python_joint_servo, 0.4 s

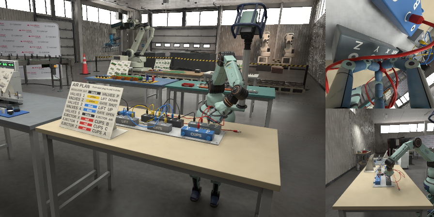R joints -25 36 81 -41 79 133, 503 81 83, -1 -65 -76, 0 -76 65, 9, tips 0 -10 129, 13 6 133, -13 4 133. Torso joints 218. Base. Camera 1881 385 510, -88 -40 -25, -42 91 3
arm.servo_j([-0.439, 0.632, 1.416, -0.720, 1.373, 2.328])
arm.gripper.move(0.009)
arm.move_thumb(0.000, -0.010, 0.129)
arm.move_index(0.013, 0.006, 0.133)
arm.move_middle(-0.013, 0.004, 0.133)
torso.move(0.218)
base.move(0.000, 0.000, 0.000)

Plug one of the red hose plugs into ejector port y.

arm.servo_j([-0.436, 0.648, 1.380, -0.701, 1.413, 2.281])
arm.gripper.move(0.000)
arm.move_thumb(0.000, -0.009, 0.129)
arm.move_index(0.004, 0.002, 0.127)
arm.move_middle(-0.004, 0.002, 0.128)
